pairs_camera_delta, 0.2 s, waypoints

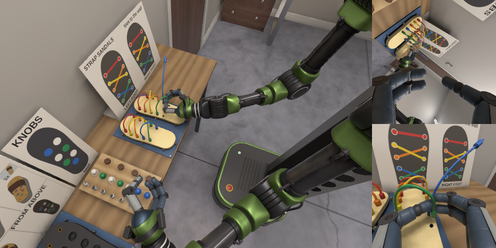R -87 -118 850, -76 -48 44, 61 -75 24, 0, tips 0 -9 130, 12 7 131, -12 9 131. L -108 141 515, -21 -78 58, -53 -42 -74, 27, tips 0 22 129, 12 -22 130, -12 -21 130. Base. Camera 1586, 3 -49 -87

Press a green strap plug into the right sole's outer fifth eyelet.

R: position x=+2 y=+6 z=+3 rotation rx=-2.7 ry=+2.8 rz=-1.6 grip=-1 thumb thumb_x=+0 thumb_y=+5 thumb_z=-3 index index_x=+0 index_y=-3 index_z=-1 middle middle_x=+0 middle_y=-4 middle_z=-2 | L: position x=+0 y=+0 z=+0 rotation rx=+0.3 ry=+0.7 rz=+0.2 grip=+1 thumb thumb_x=+0 thumb_y=+0 thumb_z=+0 index index_x=+0 index_y=-1 index_z=+0 middle middle_x=+0 middle_y=+1 middle_z=+0 | base forward=+0 left=+0 turn_left=+0.0
